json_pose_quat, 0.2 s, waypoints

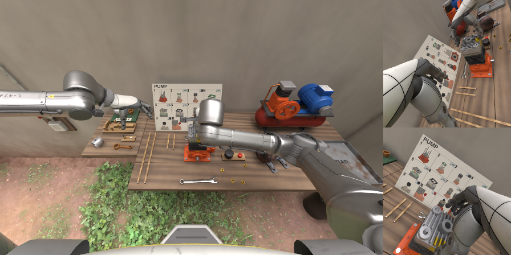R 558 -26 225, 1 8 -100, 100 1 1, 89, tips 10 0 133, 26 106 136, 7 105 136, -11 105 131. L 548 235 280, 0 0 -100, -62 79 0, 104, tips 9 10 133, 25 -111 135, 7 -113 136, -11 -113 132. Base. Head 0 49. Camera 134 2 717, 66 0 -75, 0 -100 0
{"right": {"position": [0.558, -0.026, 0.225], "rotation": [0.025, -0.704, -0.709, -0.031], "gripper": 0.089, "thumb": [0.010, 0.000, 0.133], "index": [0.026, 0.106, 0.136], "middle": [0.007, 0.105, 0.136], "ring": [-0.011, 0.105, 0.131]}, "left": {"position": [0.548, 0.235, 0.280], "rotation": [0.001, -0.327, 0.945, 0.000], "gripper": 0.104, "thumb": [0.009, 0.010, 0.133], "index": [0.025, -0.111, 0.135], "middle": [0.007, -0.113, 0.136], "ring": [-0.011, -0.113, 0.132]}, "base": [0.000, 0.000, 0.000], "head": [0.001, 0.850]}

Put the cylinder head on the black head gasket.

{"right": {"position": [0.558, -0.026, 0.243], "rotation": [0.025, -0.704, -0.709, -0.030], "gripper": 0.103, "thumb": [0.009, -0.008, 0.133], "index": [0.025, 0.112, 0.135], "middle": [0.007, 0.113, 0.135], "ring": [-0.011, 0.113, 0.131]}, "left": {"gripper": 0.103, "index": [0.025, -0.112, 0.135]}}
